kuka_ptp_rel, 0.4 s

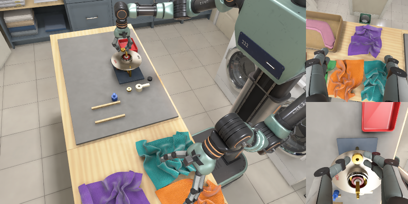R joints 14 52 70 50 -92 168, 449 -600 115, 0 0 -100, -100 6 0, 30, tips 0 -24 145, 12 23 147, -12 23 146. L joints 24 0 113 0 -102 90, 603 238 279, 58 0 -82, 0 -100 0, 126, tips 0 75 145, 12 -74 147, -12 -74 147. Torso joints 792. Base. Camera 810 391 933, -33 -53 -78, -89 44 7

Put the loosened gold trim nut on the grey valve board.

R: PTP_REL {A1 -0.05, A2 0.14, A3 0.04, A4 0.23, A5 -0.13, A6 -1.08}
R: GRIP(18.9)
R: SET_thumb({thumb_x 0.0, thumb_y 6.0, thumb_z 0.0})
R: SET_index({index_x 0.0, index_y -6.9, index_z -0.6})
R: SET_middle({middle_x 0.0, middle_y -5.9, middle_z 0.1})
